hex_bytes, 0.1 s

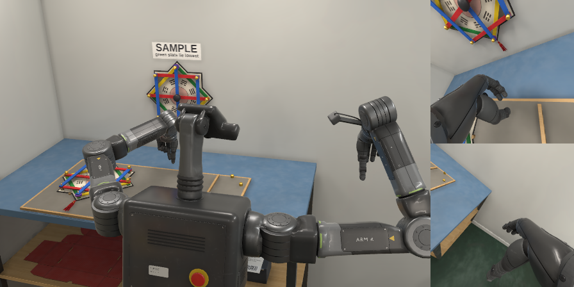R 398 576 1158, 0 100 0, 28 0 96, 96, tips 15 -12 123, 21 106 124, 4 106 125, -13 107 122, -28 104 102. L -193 780 1686, 0 100 0, 23 0 -97, 23, tips 15 -28 125, 24 -66 125, 6 -66 126, -10 -40 66, -21 -39 60. Base. Camera 853, -1 39 92, 100 3 0

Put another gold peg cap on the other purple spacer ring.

7FB7FF80280080080000080080080080080080080080080080080080080080080091888A802800800800C1C800800800800800800800800800800800800800800800800800800
